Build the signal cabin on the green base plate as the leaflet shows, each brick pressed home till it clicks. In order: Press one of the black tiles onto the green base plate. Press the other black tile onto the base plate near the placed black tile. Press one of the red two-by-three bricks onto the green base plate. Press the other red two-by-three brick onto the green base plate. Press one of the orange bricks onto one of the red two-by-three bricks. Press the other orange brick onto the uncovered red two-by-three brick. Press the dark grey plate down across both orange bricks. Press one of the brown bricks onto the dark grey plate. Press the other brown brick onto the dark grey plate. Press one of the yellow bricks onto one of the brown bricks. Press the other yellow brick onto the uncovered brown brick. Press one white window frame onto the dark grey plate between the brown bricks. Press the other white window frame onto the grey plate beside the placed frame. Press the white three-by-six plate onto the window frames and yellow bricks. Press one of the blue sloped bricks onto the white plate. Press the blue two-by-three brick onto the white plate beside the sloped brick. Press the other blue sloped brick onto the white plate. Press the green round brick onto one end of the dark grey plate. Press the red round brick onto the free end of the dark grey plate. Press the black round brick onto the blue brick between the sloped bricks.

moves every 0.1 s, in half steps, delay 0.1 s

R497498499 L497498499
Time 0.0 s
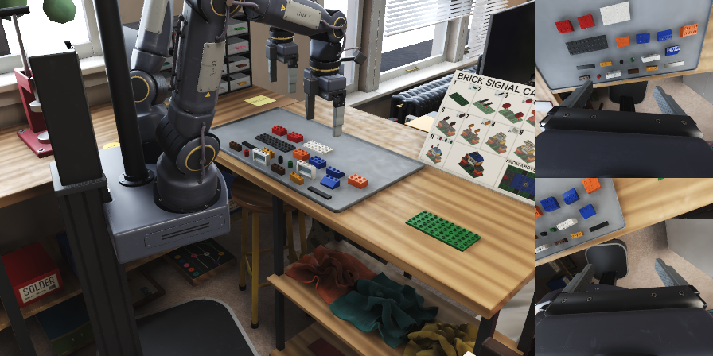C529 R528611516500600500543500410110e474525466 L507610591500600500543500410110e433526599

B500499503
B498498511
B497496523
B495494534
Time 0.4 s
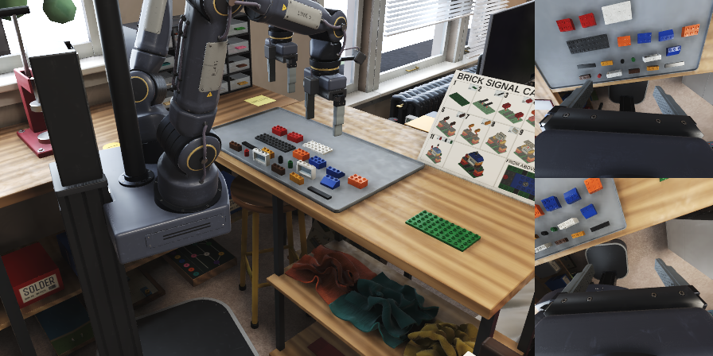C529 R528611518500600500546500411110e476525467 L504610593500600500546500411110e430526598

B494492544
B492490554
B491489563
B490488570
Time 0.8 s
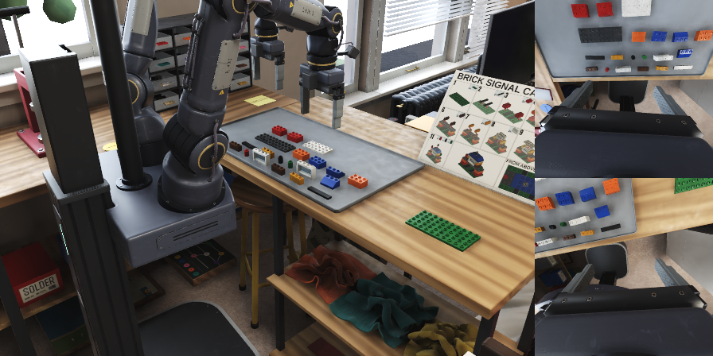C529 R527611528500600500557500418110e481525470 L494610599500600500557500418110e422526596

B490486576
B489485579
B489484583
B489485583
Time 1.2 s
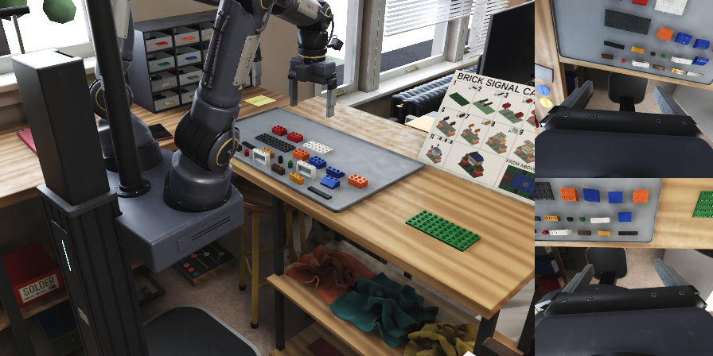C529 R522611547500600500576500435110e492525480 L472610608500600500576500434110e401526586

B489485581
L498500501 B489486579
B490487573
B491487569
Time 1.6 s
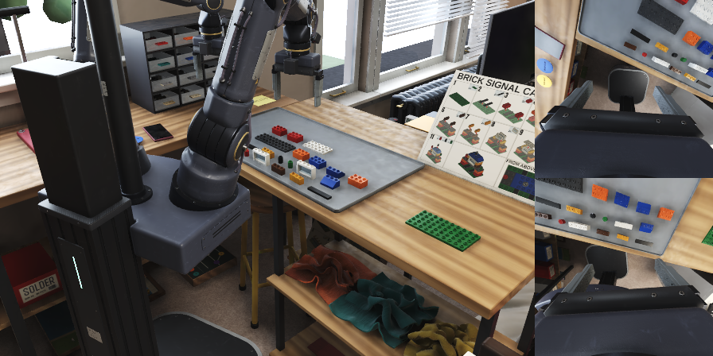C529 R513611563500600500588500453110e499525491 L451610611500600500588500453110e387526573

B492489561
B493491550
B494493541
B496495530
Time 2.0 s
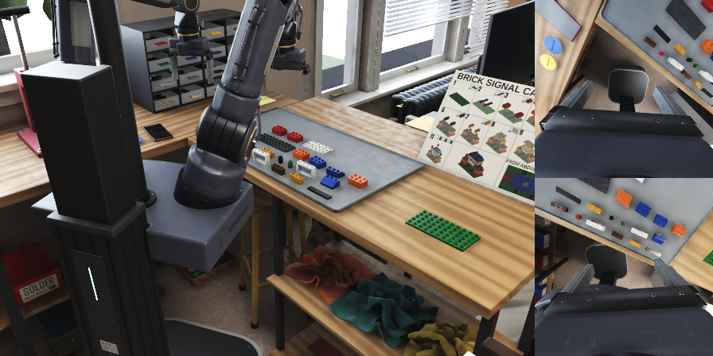C529 R506611572500600500594500466110e502525498 L437610610500600500594500466110e380526565

B497497519
hold
hold
hold
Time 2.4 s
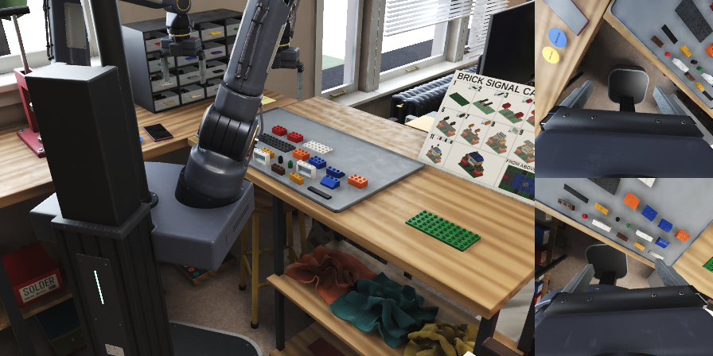C529 R503611574500600500596500471110e503525501 L433610610500600500596500471110e377526561

hold
R503508492500500500483 L487498502
R510520484 L471498505
R522540472500506500500 L444500513
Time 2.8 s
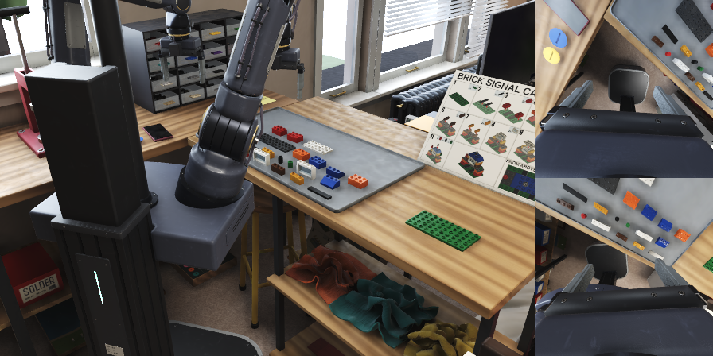C529 R504613573500600500596500471110e503525500 L430610610500600500596500470110e376526560

R532558460500514500500 L425500518
R539574452500524500500 L413498522
R544582448502530499500 L416498520
R545584445502532499500 L436500515
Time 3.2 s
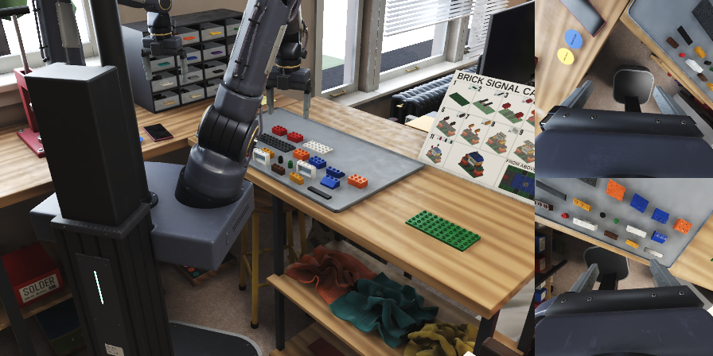C529 R511625565499600500591500459093e504525499 L416610614500600500596500470110e370526558

R545584445500532500500 L460500508
R546586447499532498500 L481498502
R546588447499532498500 L493498499
R542586449500532500500
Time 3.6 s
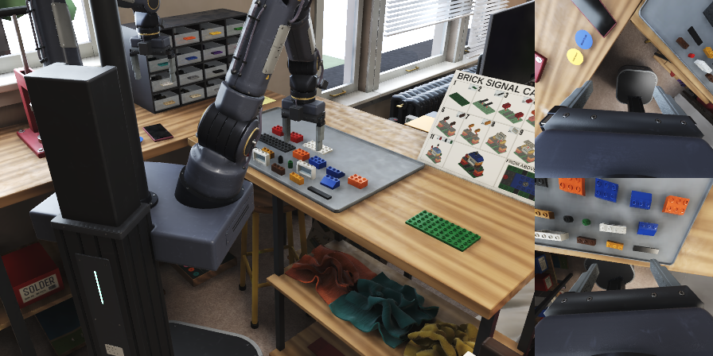C529 R520644555500600500579500439093e506526503 L409610616500600500596500470110e366525556

R541584451500530500500
R535580457500524500500
R528566466501514497500
R516546479
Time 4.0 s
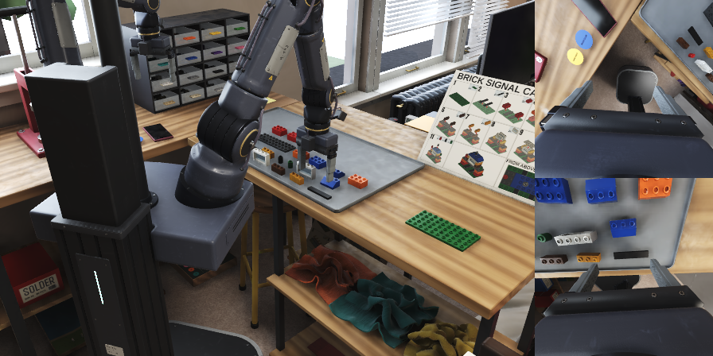C529 R528661545499600500566500425093e513531513 L409610616500600500596500471110e365525556

R507530488
R502514495500500500500
hold
hold
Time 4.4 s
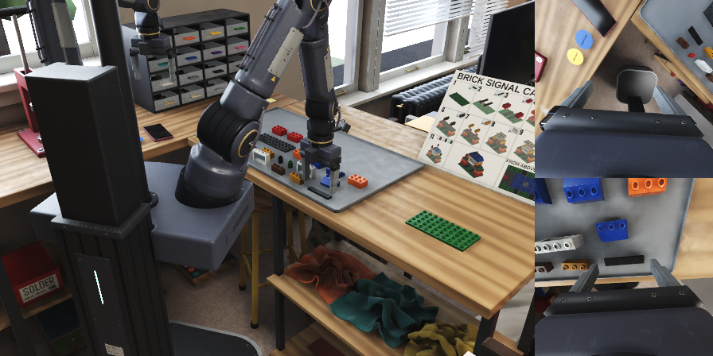C529 R530667543500600500565500424093e518535518 L409610616500600500596500471110e365525556

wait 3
L496498497
R497498499
hold
hold
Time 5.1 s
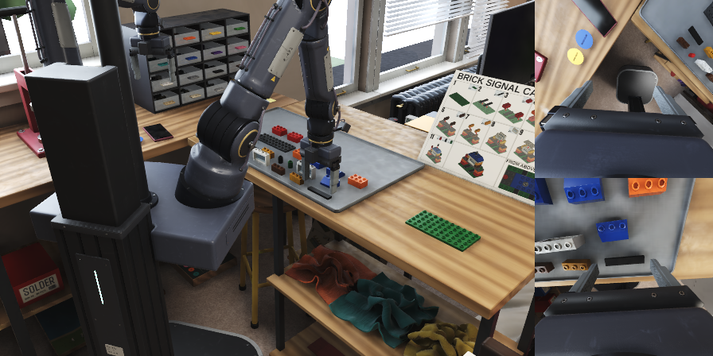C529 R530667543500600500565500424093e517535518 L409610616500600500596500471110e365525556

R499498498
R499500498
R499510498
R501522497
R501528497
R501526497
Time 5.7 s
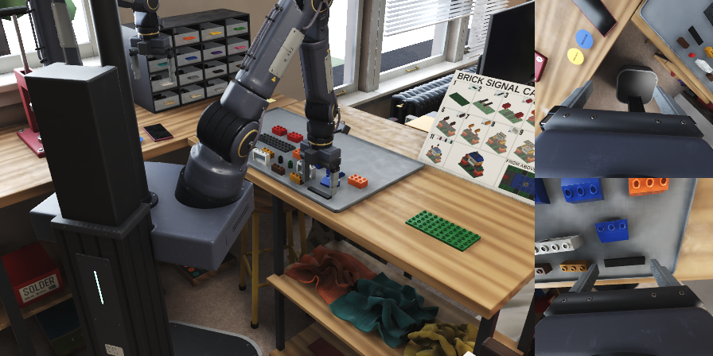C529 R530669543500600500565500424093e519536520 L408610616500600500596500471110e365525556

R499516498
hold
hold
hold
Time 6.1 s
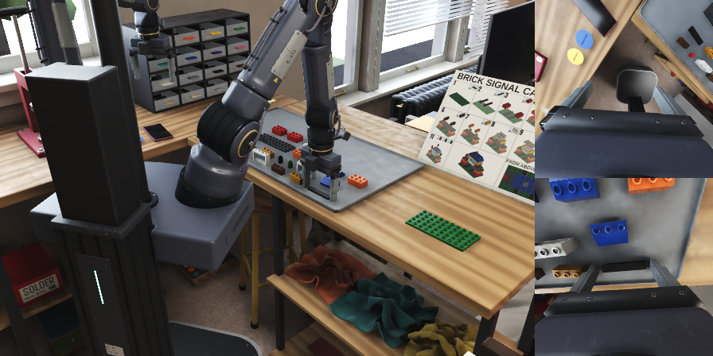C529 R530673543500600500565500424093e521539524 L409610616500600500596500471110e365525556

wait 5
R499498498500500500460
R499498498500500500460
R499498498500500500460
hold
hold
R499500498500500500460
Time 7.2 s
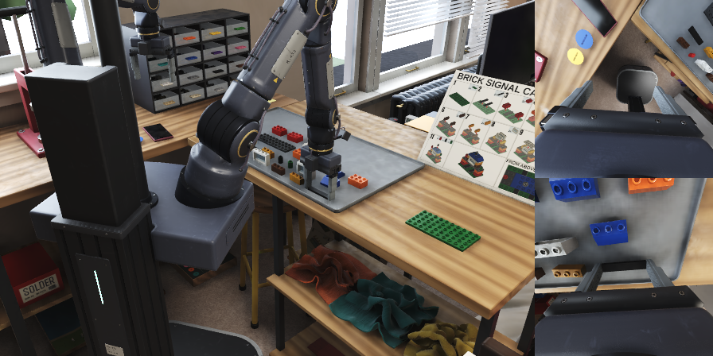C529 R530672543500600500565500424079e521538523 L409610616500600500596500471110e365525556

R499500498500500500490
R499500498500500500490
R499494498500500500490
R501482497
R511464490502504499500
R532450478502514499500
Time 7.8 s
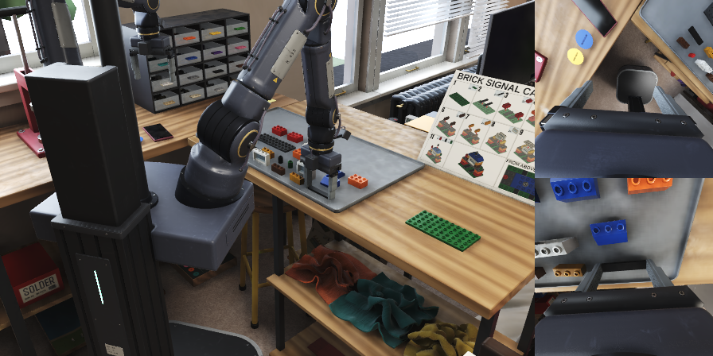C529 R531670543500600500565500424079e519536520 L409610616500600500596500471110e365525556

R548448466500526500500
R553460462500534500500
R554472461500538500500
R556482460500540500500
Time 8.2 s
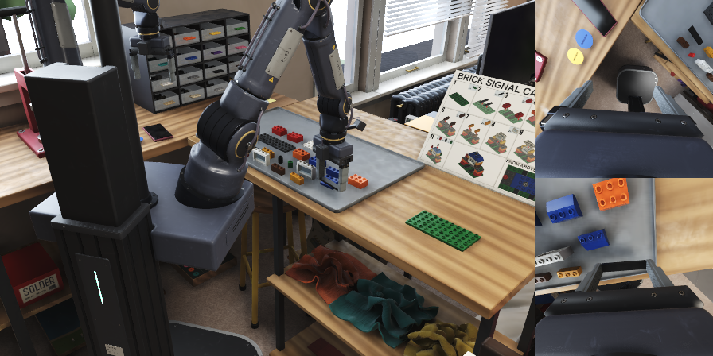C529 R540661536500600500549500413079e517532509 L409610616500600500596500471110e365525556

R558488459500540500500
R558492459500540500500
R558494459500540500500
R558496459499540498500
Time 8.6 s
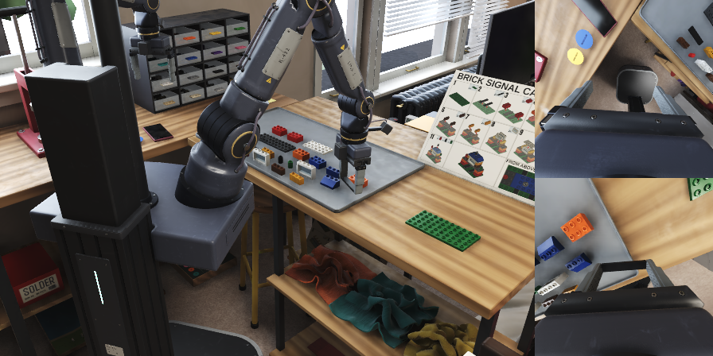C529 R551659529500600501526501403079e518533507 L409610616500600500596500471110e365525556

R558498459499540498500
R558500459500540500500
R558500459500540500500
R557502457500540500500
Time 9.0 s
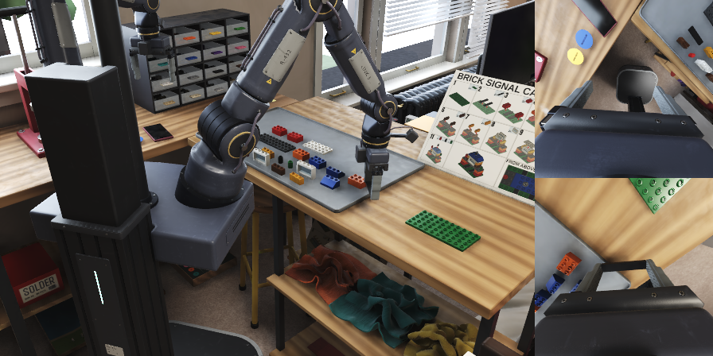C529 R565659520500600500493500400079e523536506 L409610616500600500596500471110e365525556

R558504459499540498500
R556506460500538500500
R556506460500538500500
R558508459500540500500
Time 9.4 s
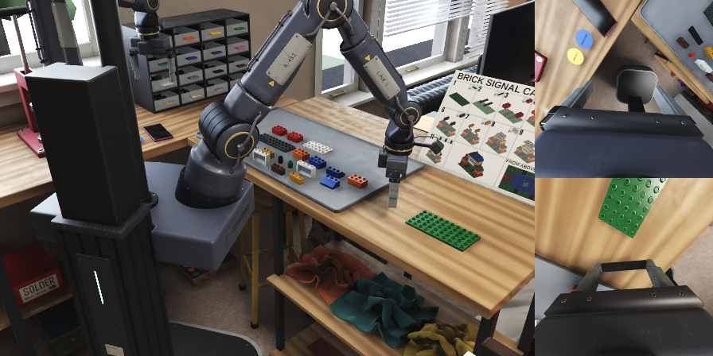C529 R575660512500600500469500405079e527539507 L409610616500600500596500471110e365525556

R556508460499540498500
R556510460501540497500
R556512460501540497500
R557514457500540500500
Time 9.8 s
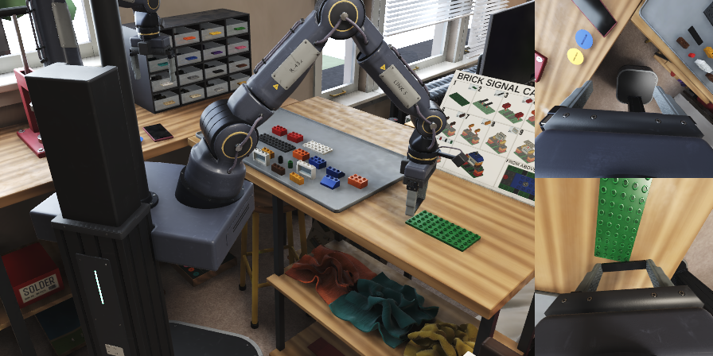C529 R589662503500600500440500420079e536548507 L409610616500600500596500471110e365525556

R560518458500536500500
R562522457500524500500
R554524461499514498500
R536522474
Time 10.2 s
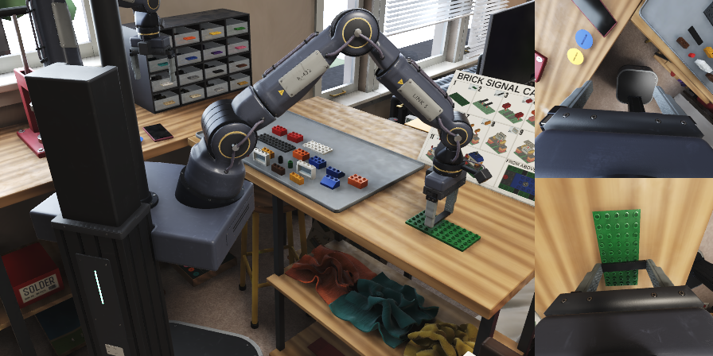C529 R602667494499600500424500435079e544558506 L409610616500600500596500471110e365525556

R516514488501502497500
R505506496
hold
hold
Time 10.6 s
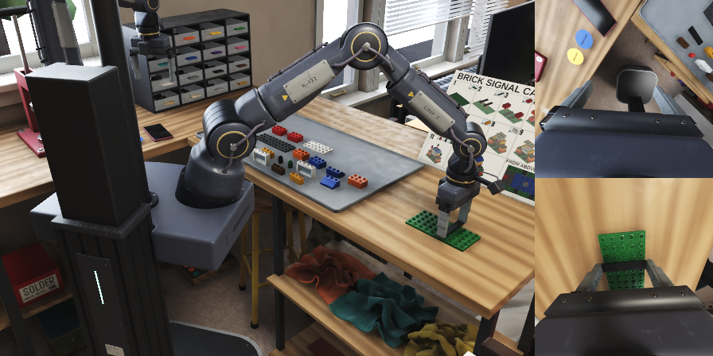C529 R606670492501600500423501436079e546561505 L409610616500600500596500471110e365525556

hold
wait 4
R497500499501500502500
R497502499499502503500
R496504497
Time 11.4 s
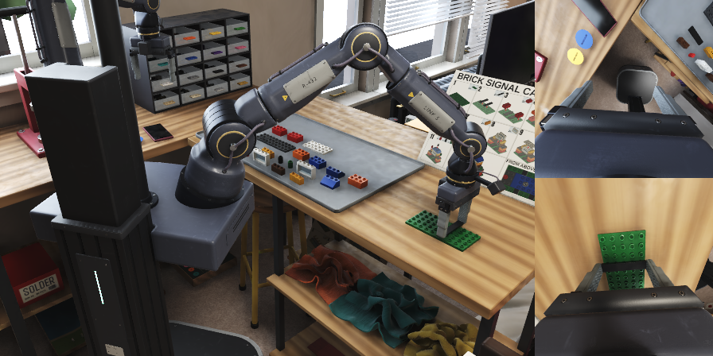C529 R605670492499600500423500437079e546562505 L409610616500600500596500471110e365525556

R497502499
R497502499
R499502498
R499502498
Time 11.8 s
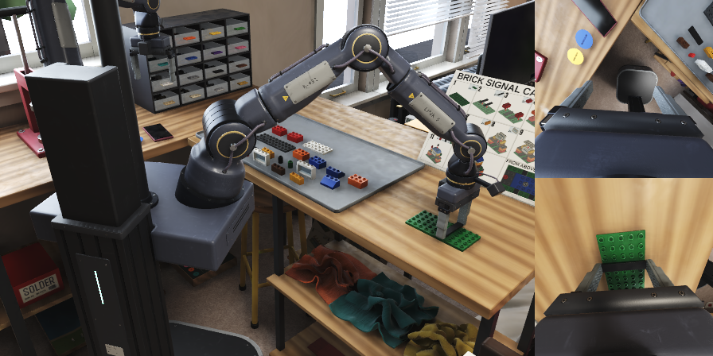C529 R605671492499600500422499437079e547562506 L409610616500600500596500471110e365525556

R497502499
R497502499
hold
R497502499
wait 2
R497508499
R497516499
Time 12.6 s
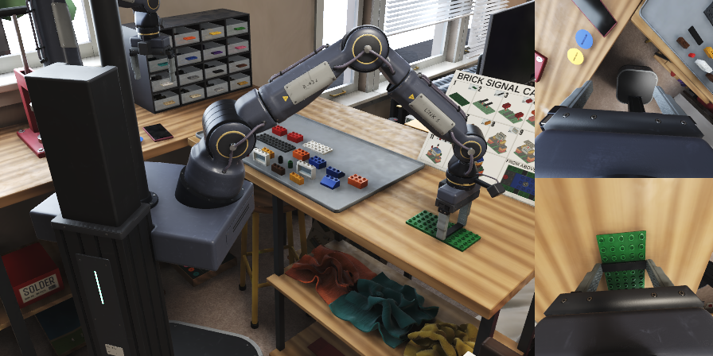C529 R605672492500600500422500437079e547563506 L409610616500600500596500471110e365525556

R497520499
R497524499
hold
hold
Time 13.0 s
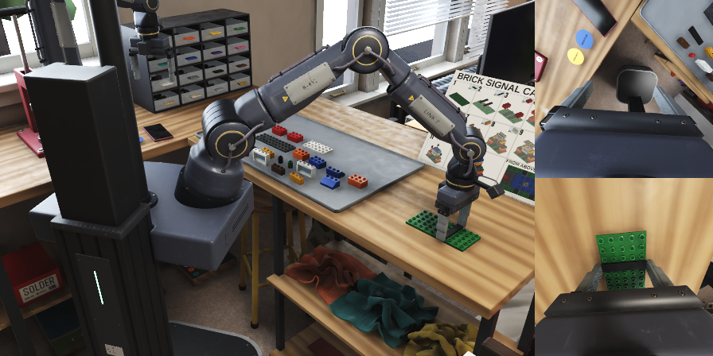C529 R605672492500600500422500437079e547563506 L408610616500600500596500471110e365525556

hold
R497510499
R497500499
R497498499
hold
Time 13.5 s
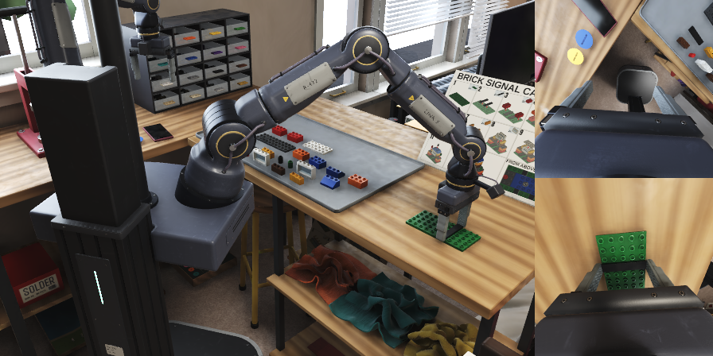C529 R605672492500600500422500437079e547563506 L409610616500600500596500471110e365525556

hold
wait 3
R496498500
hold
hold
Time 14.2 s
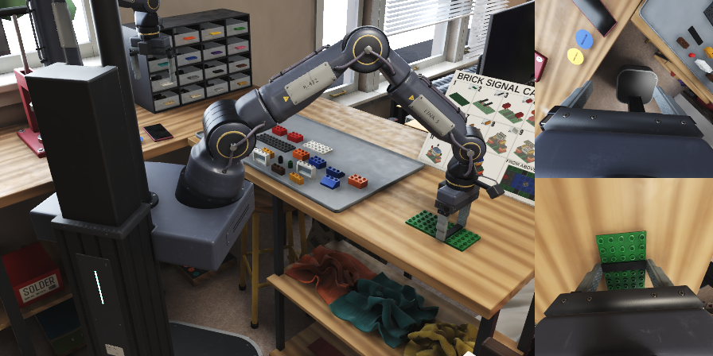C529 R605672492499600500422499437079e547563506 L409610616500600500596500471110e365525556

hold
R499498498500500500514
hold
hold
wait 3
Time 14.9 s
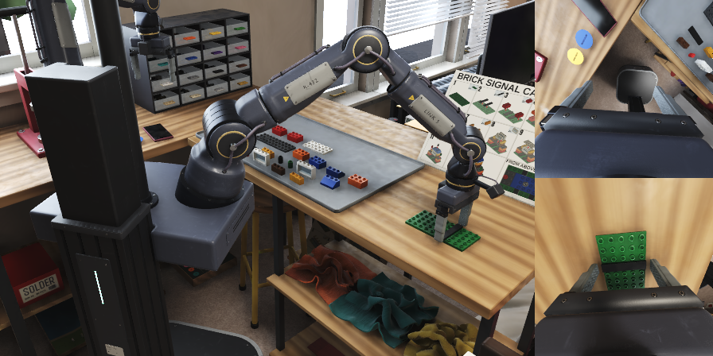C529 R605672492499600500422499437093e547563506 L409610616500600500596500471110e365525556

R496492500
R493480503
R481466516502498499500
R464456535500496500500
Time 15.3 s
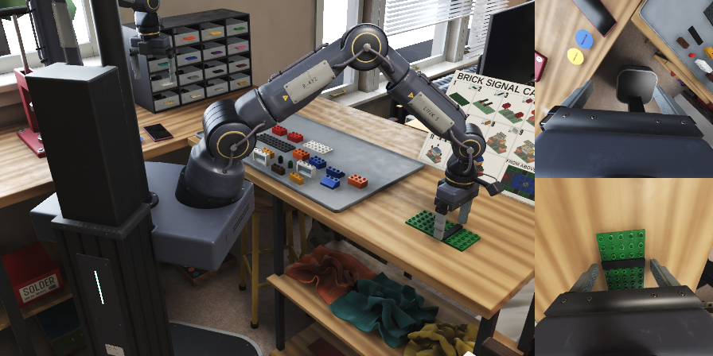C529 R604669493499600500423500437093e545560506 L409610616500600500596500471110e365525556

R445454553500490500500
R433462568500484500500
R425470574500478500500
R422476577500472500500
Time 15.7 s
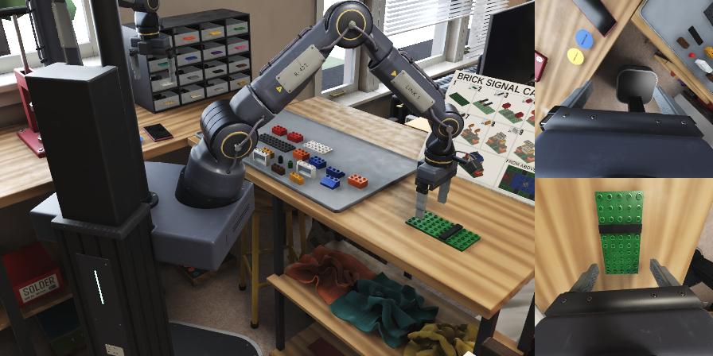C529 R593662504500600500428500430093e538550509 L409610616500600500596500471110e365525556

R418482579500468500500
R419486581500468500500
R421488580500470500500e461468507
R422490577501470502500
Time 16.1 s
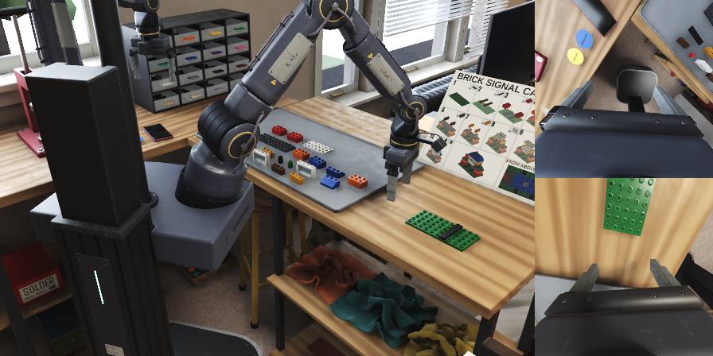C529 R577658521500600499446500416093e528541513 L409610616500600500596500471110e365525556

R420492578501468502500
R421494580500468500500
R421496580500470500500
R419496581500470500500
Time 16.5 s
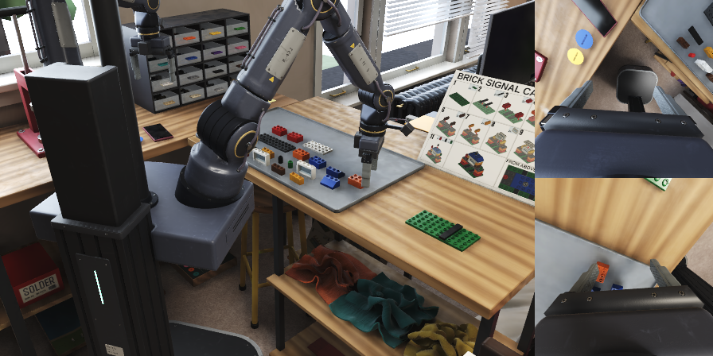C529 R559657540500600500468500405093e519535516 L409610616500600500596500471110e365525556

R420498578500468500500
R419498581501468502500
R421500580501468502500
R419502581500468500500
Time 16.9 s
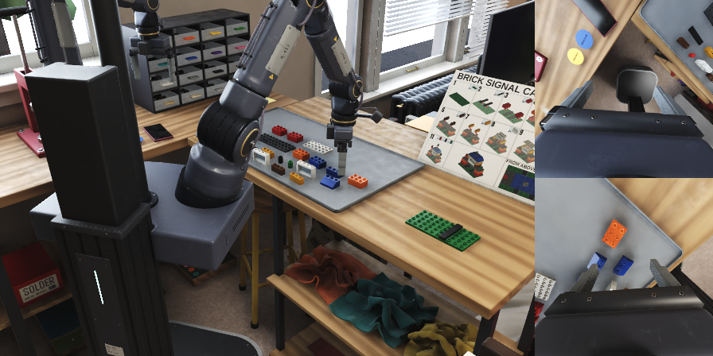C529 R542657557500600499491499400093e514534523 L409610616500600500596500471110e365525556

R420502578502470499500
R421502580502470499500
R423502579500470500500
R421504580501468502500
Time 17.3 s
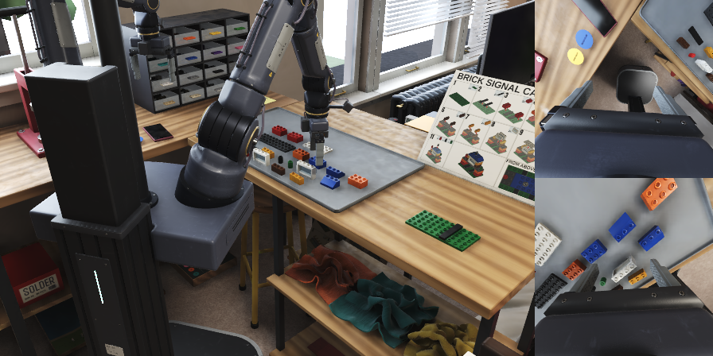C529 R528658572501600500510500401093e510534530 L409610616500600500596500471110e365525556

R422504577501468502500
R420506578500468500500
R423506579502470499500
R421508580503468501500
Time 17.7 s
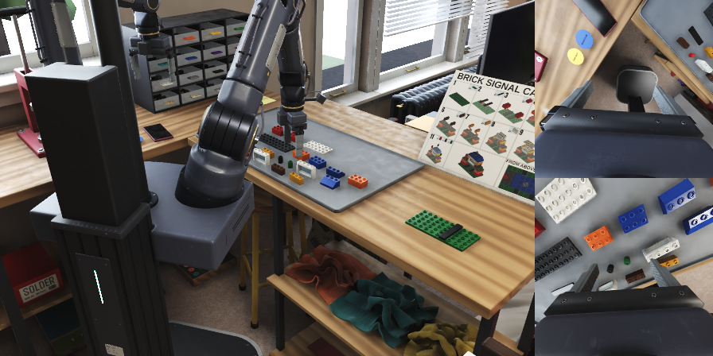C529 R512659589500600499532499405093e504538541 L408610616500600500596500471110e365525556

R421508580501468502500
R423510579500470500500
R423510579500472500500
R422512577502476499500
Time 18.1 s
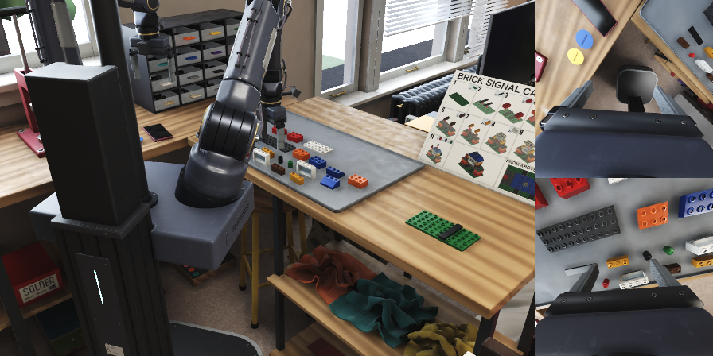C529 R494662608500600499555499416093e495545555 L408610616500600500596500471110e365525556

R428514572503484501500e469542550
R435516564e471544545
R454516547500498500500e477538535
R471514527e483526524
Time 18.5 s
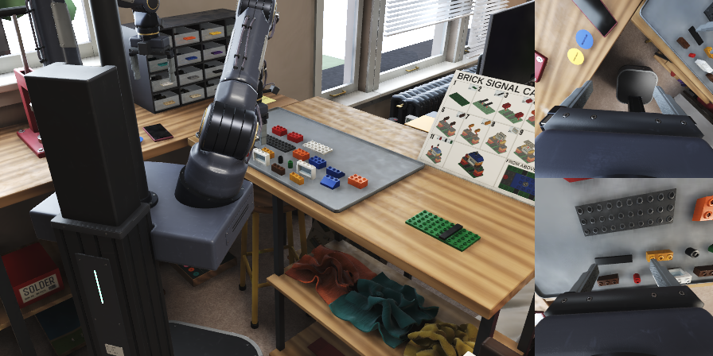C529 R481665622500600500561500421093e489553564 L408610616500600500596500471110e365525556

R485510514e491516513
Re496508506
hold
hold
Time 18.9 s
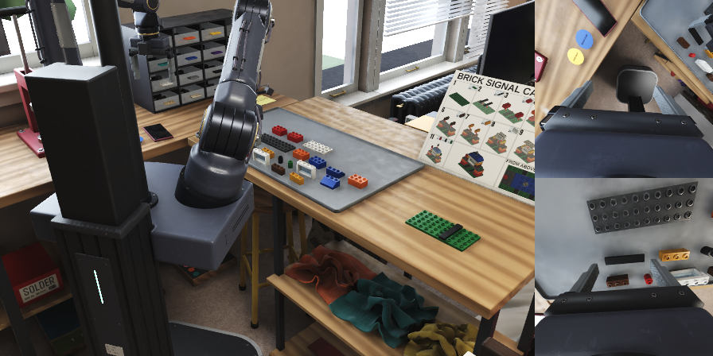C529 R479667624500600500561500421093e487555566 L408610616500600500596500471110e365525556

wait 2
R504500498
R505500497
R503498496
hold
